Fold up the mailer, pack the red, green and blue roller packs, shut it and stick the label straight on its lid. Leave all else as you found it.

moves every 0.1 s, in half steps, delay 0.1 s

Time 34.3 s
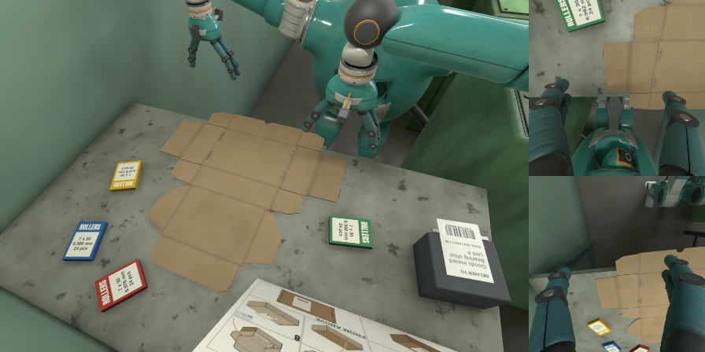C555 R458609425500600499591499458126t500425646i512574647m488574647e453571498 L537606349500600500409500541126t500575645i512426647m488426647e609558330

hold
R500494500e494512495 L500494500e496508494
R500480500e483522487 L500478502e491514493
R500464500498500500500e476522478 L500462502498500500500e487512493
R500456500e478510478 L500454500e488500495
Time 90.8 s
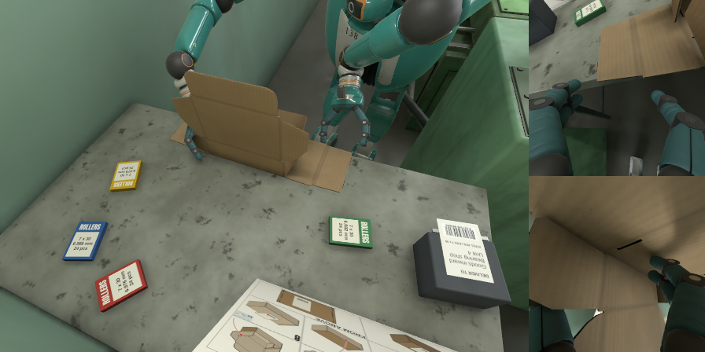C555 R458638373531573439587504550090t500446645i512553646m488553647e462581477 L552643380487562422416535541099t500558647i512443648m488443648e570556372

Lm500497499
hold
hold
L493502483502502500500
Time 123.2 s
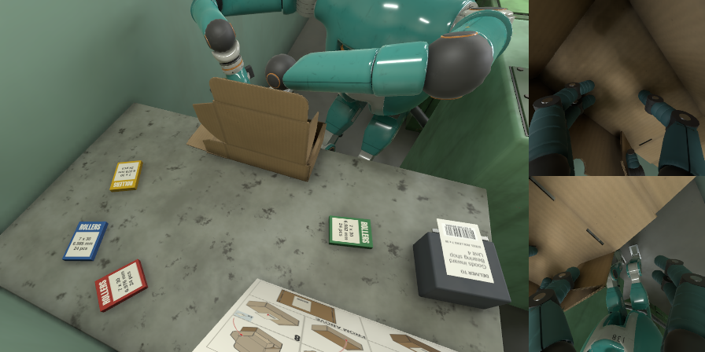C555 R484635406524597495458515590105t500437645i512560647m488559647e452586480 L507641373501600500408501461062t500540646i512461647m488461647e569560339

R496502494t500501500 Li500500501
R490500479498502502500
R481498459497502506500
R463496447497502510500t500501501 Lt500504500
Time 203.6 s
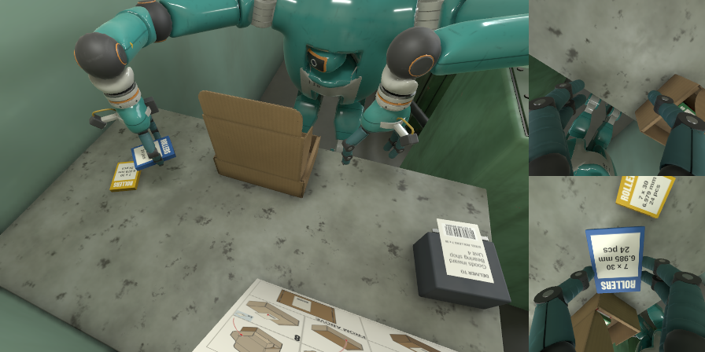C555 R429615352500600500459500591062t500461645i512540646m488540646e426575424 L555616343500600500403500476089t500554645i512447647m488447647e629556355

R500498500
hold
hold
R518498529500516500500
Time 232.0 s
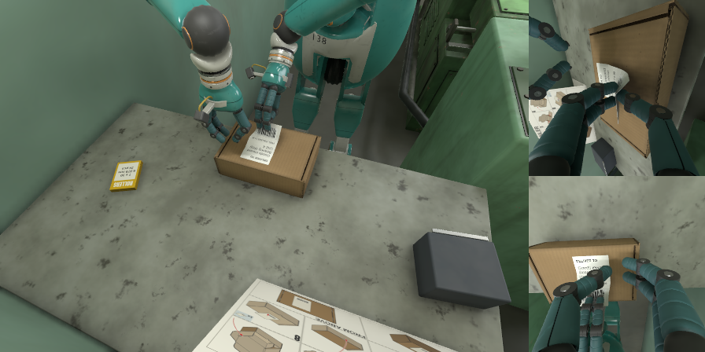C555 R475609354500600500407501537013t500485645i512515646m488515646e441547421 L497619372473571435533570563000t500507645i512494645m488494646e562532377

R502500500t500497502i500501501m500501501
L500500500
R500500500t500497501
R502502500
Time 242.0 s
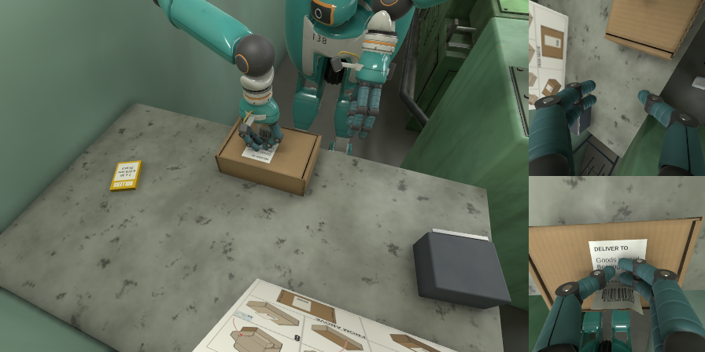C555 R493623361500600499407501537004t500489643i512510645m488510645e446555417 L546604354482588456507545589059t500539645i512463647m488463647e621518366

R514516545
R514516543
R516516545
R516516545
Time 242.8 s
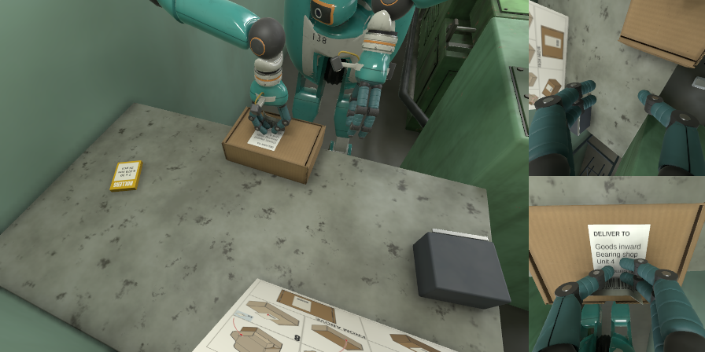C555 R498623374500600498407501537007t500488644i512512645m488512645e441554421 L546604354482588456507545589059t500539645i512463647m488463647e621518366

hold
hold
hold
R498516500
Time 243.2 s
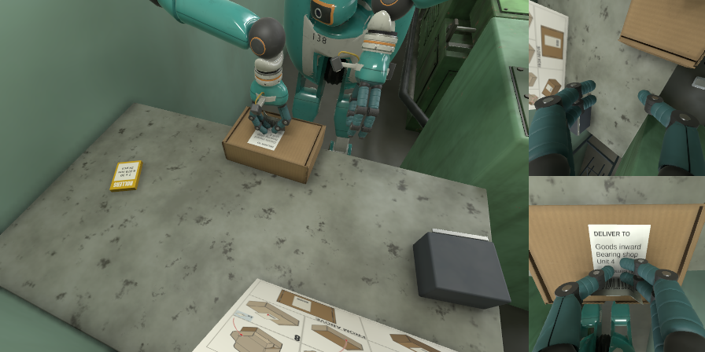C555 R498623374500600498407501537007t500488644i512512645m488512645e441554421 L546604354482588456507545589059t500539645i512463647m488463647e621518366

R493514487
R486514475
R483514467
R483514465
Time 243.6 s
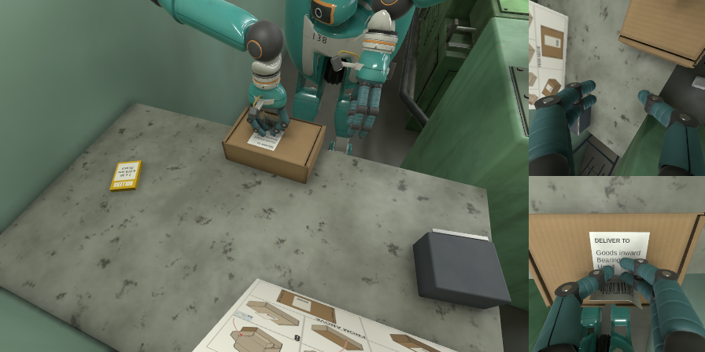C555 R497623371501600499407501536007t500487644i512512645m488512646e442554421 L546604354482588456507545589059t500539645i512463647m488463647e621518366

R483514465
R483514467
R483514467
R486514473
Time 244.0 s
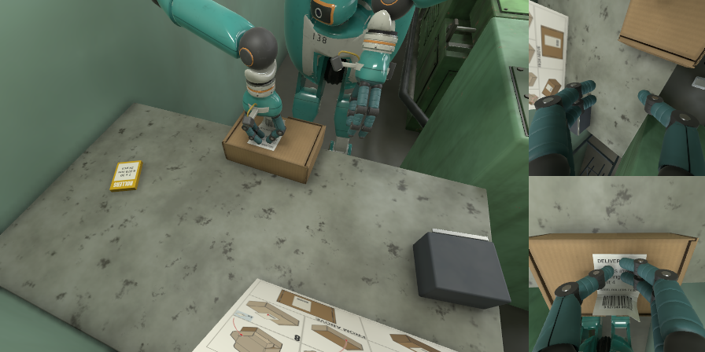C555 R494623365501600500407501536008t500487644i512512645m488512646e444555419 L546604354482588456507545589059t500539645i512463647m488463647e621518366

hold
hold
hold
R496492496
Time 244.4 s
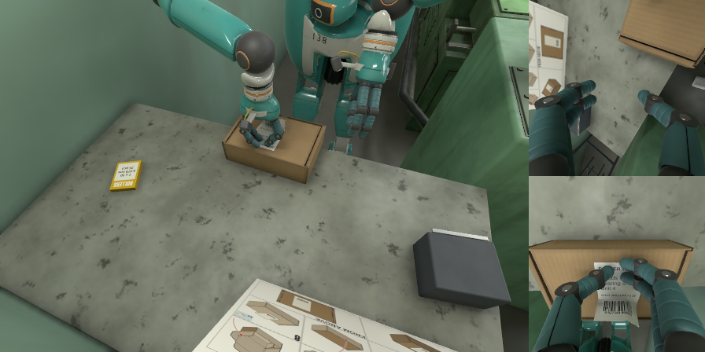C555 R493623362501600500407501536008t500487644i512512645m488512646e445555418 L546604354482588456507545589059t500539645i512463647m488463647e621518366

R494468497
R498448498t500498501m500502501
R502448502m500501500
R502470502i500501500m500501500
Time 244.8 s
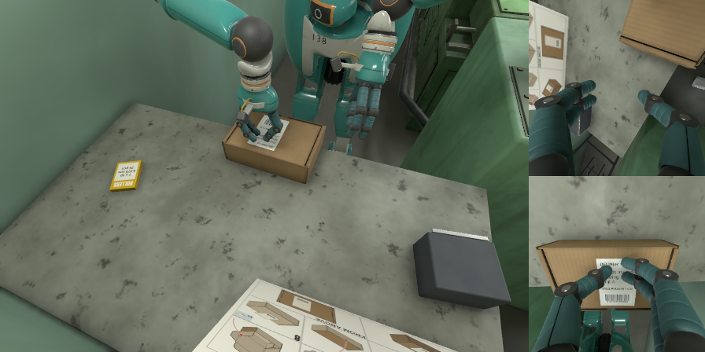C555 R493615362500600500407501537013t500485645i512514646m488514647e444551418 L546604354482588456507545589059t500539645i512463647m488463647e621518366

hold
hold
hold
hold
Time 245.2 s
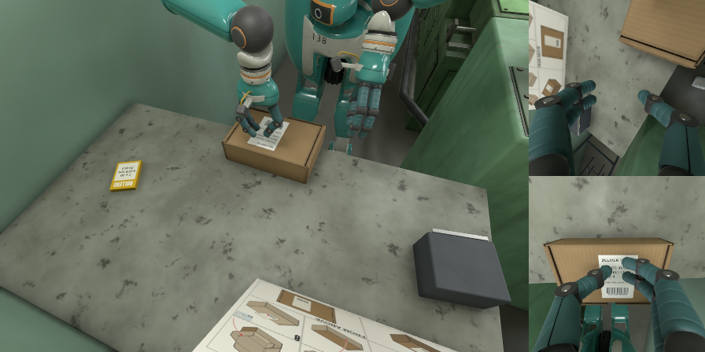C555 R493612362501600500407501537014t500484646i512515647m488515647e444549418 L546604354482588456507545589059t500539645i512463647m488463647e621518366

hold
R500502500
R509502513500500502500
R525504538498500502500
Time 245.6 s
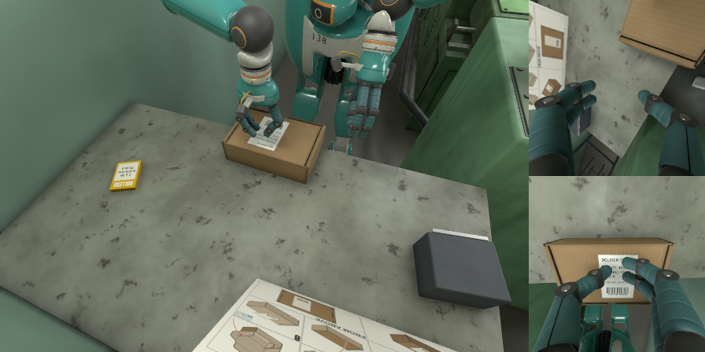C555 R493612362500600500407500537014t500484646i512515647m488515647e444549418 L546604354482588456507545589059t500539645i512463647m488463647e621518366

R542506565496502500500
R555506586496502500500
R562506593496502502500
R564506595496502502500
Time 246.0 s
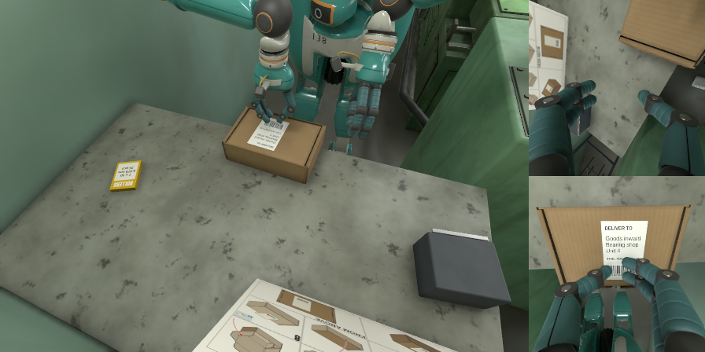C555 R503613377499600497407500537014t500484646i512515647m488515647e442549420 L546604354482588457507545589059t500539645i512463647m488463647e621518366

R562510595496502500500e513502487
R560514591496502500500e522506480
R548534570496502502500e526522478
R527562536494502502500e523542484
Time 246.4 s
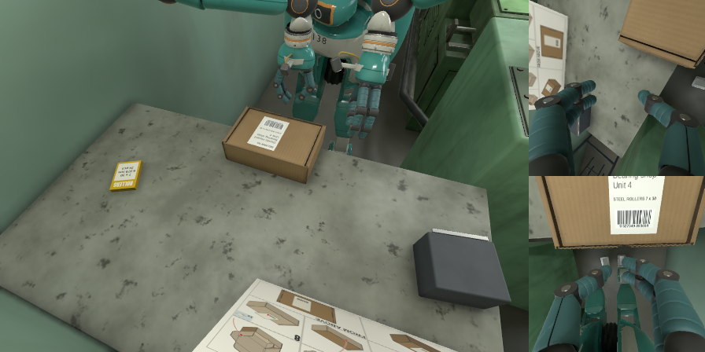C555 R516616397497600493408500539014t500484646i512515647m488515647e445550418 L546604354482588456507545589059t500539645i512463647m488463647e621518366

R507578507492502503500e511552493
R495574488492500503500e504546500
R490550477
R487522469
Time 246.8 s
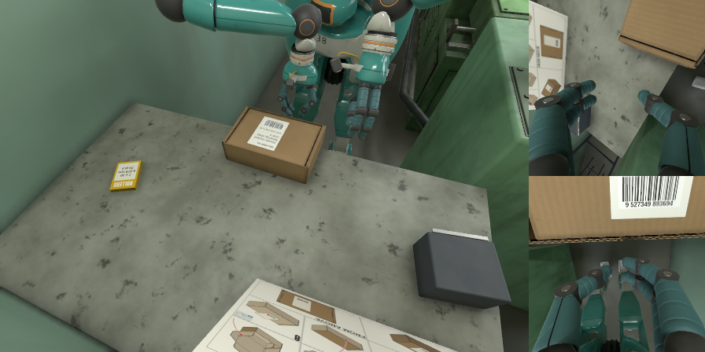C555 R517631397495599488408500539014t500484646i512515647m488515647e448560415 L546604354482588457507545589059t500539645i512463647m488463647e621518366

R485506465
R485502463
R485502463
R483502461
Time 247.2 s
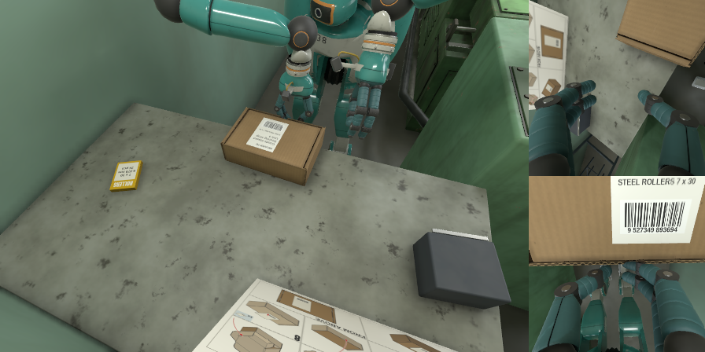C555 R514633390495599488408500539013t500484646i512515646m488515647e447560416 L546604354482588456507545589059t500539645i512463647m488463647e621518366

R485502463
R487502469
R493494483
R498480500i500501501
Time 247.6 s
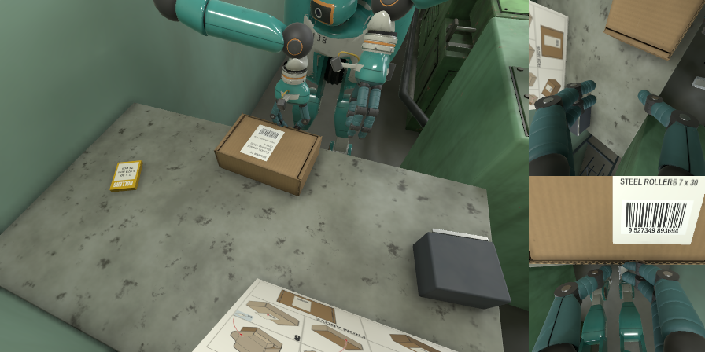C555 R511633383495599488408500540013t500484646i512515646m488515647e447560417 L546604354482588457507545589059t500539645i512463647m488463647e621518366

R503464510
R505448512504500500500
R500440504508500497500
R487438489514500495500
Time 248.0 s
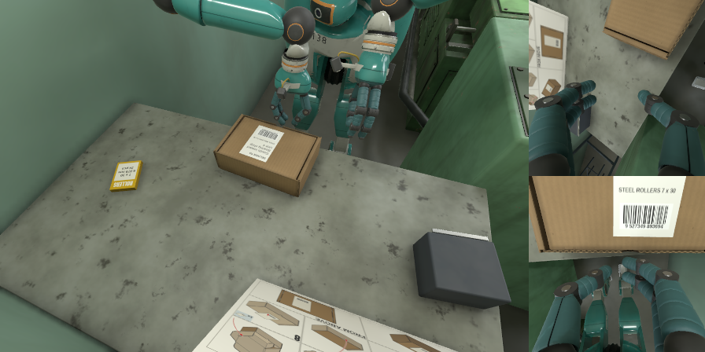C555 R512624385495599489408500539014t500484646i512516647m488515647e446555417 L546604354482588457507545589059t500539645i512463647m488463647e621518366

R470452472514500495500
R450476458512500495500
R446496456510500497500
R451504462506500498500
